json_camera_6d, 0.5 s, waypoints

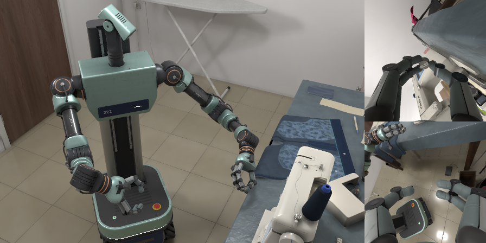R -141 272 1336, 72 41 56, -11 87 -48, 40, tips 0 -29 130, 12 28 131, -12 28 131. L 234 249 1453, -18 73 -65, 82 48 32, 12, tips 0 15 145, 12 -15 146, -12 -14 145. Camera 1131, 0 -81 -59
{"right": {"position": [-0.141, 0.272, 1.336], "rotation": [0.684, -0.285, -0.672, -0.114, 0.868, -0.483], "gripper": 0.040, "thumb": [0.000, -0.029, 0.130], "index": [0.012, 0.028, 0.131], "middle": [-0.012, 0.028, 0.131]}, "left": {"position": [0.234, 0.249, 1.453], "rotation": [-0.547, 0.480, 0.686, 0.818, 0.479, 0.318], "gripper": 0.012, "thumb": [0.000, 0.015, 0.145], "index": [0.012, -0.015, 0.146], "middle": [-0.012, -0.014, 0.145]}}

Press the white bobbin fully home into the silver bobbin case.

{"right": {"position": [-0.141, 0.272, 1.336], "rotation": [0.683, -0.285, -0.672, -0.113, 0.868, -0.483], "gripper": 0.040, "thumb": [0.000, -0.029, 0.131], "index": [0.012, 0.027, 0.131], "middle": [-0.012, 0.028, 0.131]}, "left": {"position": [0.331, 0.225, 1.474], "rotation": [-0.274, 0.189, 0.943, 0.957, 0.152, 0.247], "gripper": 0.000, "thumb": [0.000, -0.004, 0.137], "index": [0.012, 0.001, 0.139], "middle": [-0.012, 0.000, 0.140]}}
